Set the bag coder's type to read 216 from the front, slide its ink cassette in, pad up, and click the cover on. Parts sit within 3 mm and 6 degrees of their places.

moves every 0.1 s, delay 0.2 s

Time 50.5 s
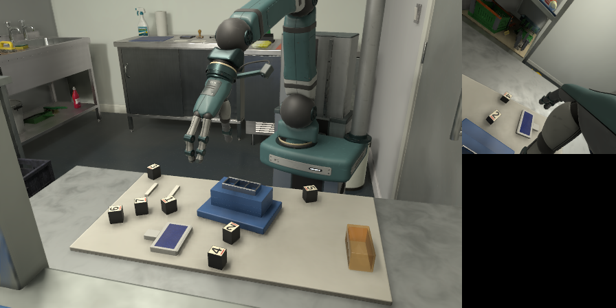C525 R488576423500600500447500415096t515488623i521606624m504606625e546508524

hold
Rt507504501i500503499m500501500
Rt537527501i501509496m500509499
Rt558557487i503525486m500522495
Rt551582467i505531479m500539482
Rt511589453i505530475m500536479
Rt486563463i503516485
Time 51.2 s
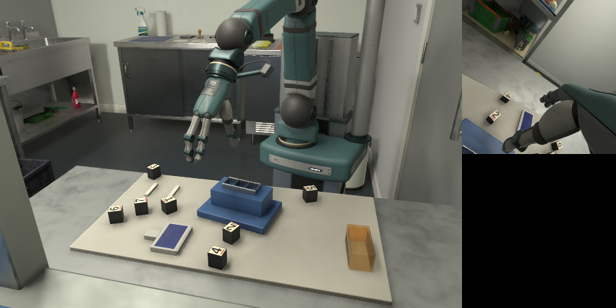C525 R488576423500600500447500415090t551511624i522615620m504616624e546508524

Ri501505495m500508493
Rt489510495i500499500m501500499
Rt496503499i498480513m501488509
Rt501498501i497457513m501464516
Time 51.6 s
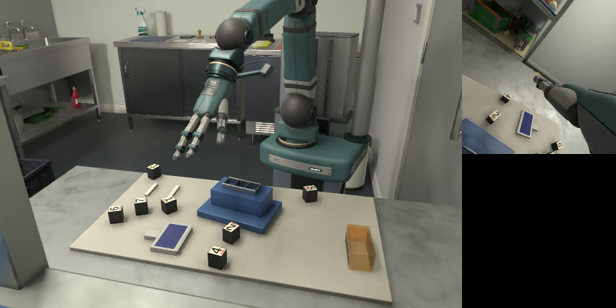C525 R488576423500600500447500415034t564598578i527642599m504652604e546508524

Rt501497502i497448503m500446509
Ri498460493m500449498
Rt504496502m500469492
hold
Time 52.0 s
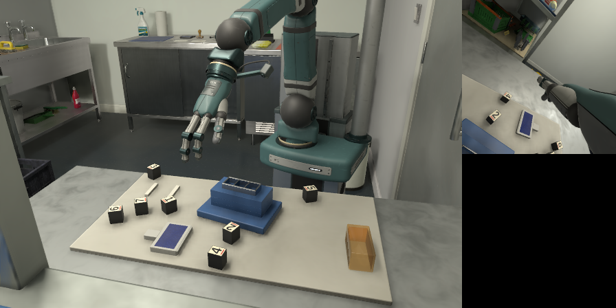C525 R488576423500600500447500415000t561599578i524600613m505616619e546508524

Rt503498501m500496498
Ri500496498m500494498
R500500500501500499500i500487493m500484492
R500500500503500498500i500487493
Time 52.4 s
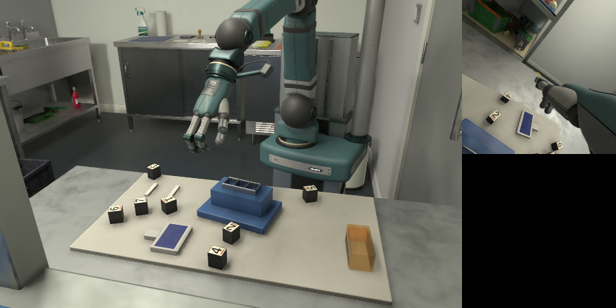C525 R488576423500600500447500415000t564596580i523581605m505585611e546508524

Rm500491494
Rt499500500m500497498
Rt498501500i500497498m500496497
Rt496502499i500496497m500496497
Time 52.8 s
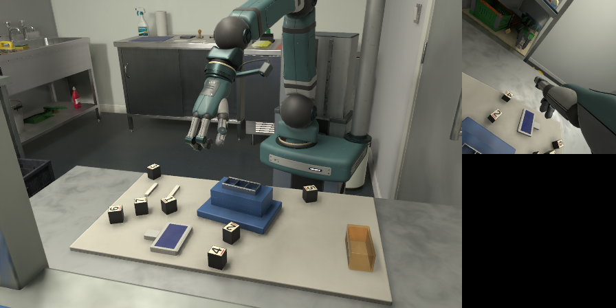C525 R488576423502600503447503415000t565595580i523568598m505570604e546509523

Rt494503499m500496497
Rt502499500i500499499m500499499 B496500501
B486500503
Rt504498501 B473500506
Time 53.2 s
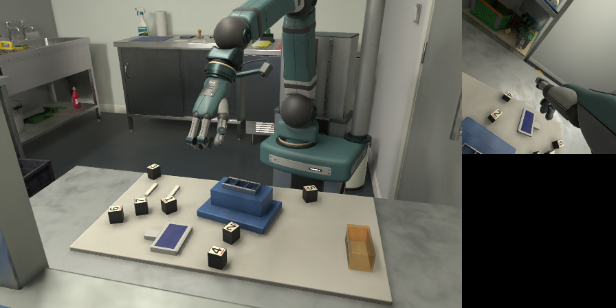C525 R488576423502600503447503415000t560598579i523564595m505566600e546509523

B460500509
B449499512
B442499514
B438499513
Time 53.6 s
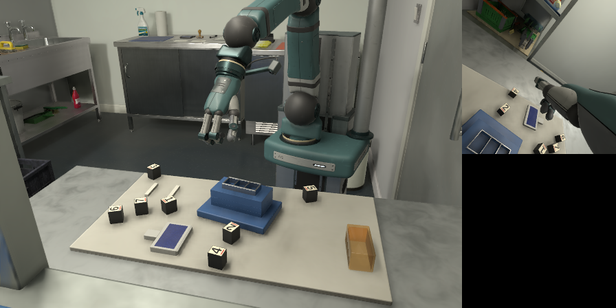C525 R495576431502600503448503414000t564596580i523564595m505566600e551509531

B437499513
B439499513
B446499511
B455500509
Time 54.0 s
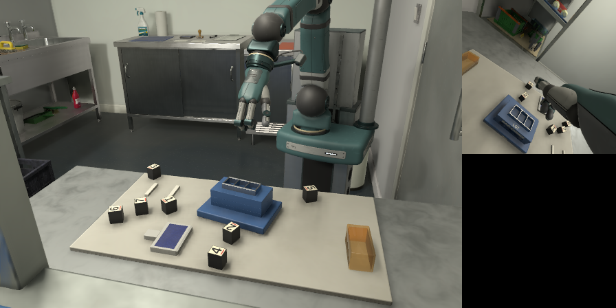C525 R516576453502600503453503412000t564596580i523564595m505566600e569509559

B467500507
B480500505
R499501498 B494500501
B508500490
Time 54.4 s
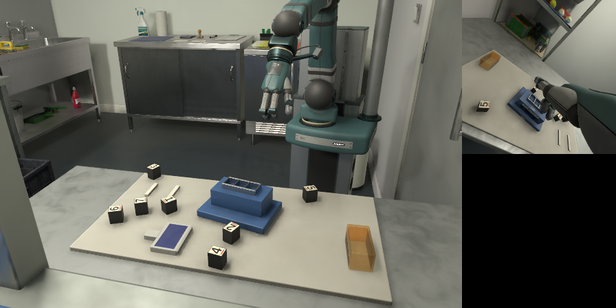C525 R527576467501600503455503411000t564596580i523564595m505566600e575509570

B521499475
B532499458
R498501499 B542498447
R499500500 B550497437
